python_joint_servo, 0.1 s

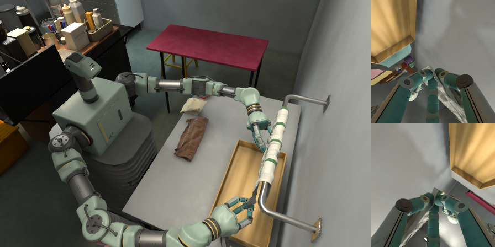R joints 88 35 -74 54 -60 57 6, 751 -155 1005, 50 81 -30, -86 47 -17, 0, tips 0 -7 148, 3 7 147, -7 5 147. L joints 82 28 -59 56 -80 59 16, 755 102 1006, 50 -81 -30, 87 47 17, 1, tips 0 11 149, 6 -5 149, -6 -4 148. Torso joints 210. Base. Camera 732 -532 1769, -31 61 -73, 91 41 -4
right.servo_j([1.534, 0.608, -1.289, 0.940, -1.048, 0.993, 0.112])
right.gripper.move(0.000)
right.move_thumb(0.000, -0.007, 0.148)
right.move_index(0.003, 0.007, 0.147)
right.move_middle(-0.007, 0.005, 0.147)
left.servo_j([1.432, 0.497, -1.024, 0.973, -1.396, 1.027, 0.283])
left.gripper.move(0.001)
left.move_thumb(0.000, 0.011, 0.149)
left.move_index(0.006, -0.005, 0.149)
left.move_middle(-0.006, -0.004, 0.148)
torso.move(0.210)
base.move(0.000, 0.000, 0.000)

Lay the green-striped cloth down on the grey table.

right.gripper.move(0.008)
right.move_thumb(0.000, 0.009, 0.140)
right.move_index(-0.011, -0.007, 0.135)
right.move_middle(0.011, -0.007, 0.135)
left.gripper.move(0.012)
left.move_thumb(0.000, -0.008, 0.139)
left.move_index(-0.015, 0.009, 0.134)
left.move_middle(0.013, 0.007, 0.134)
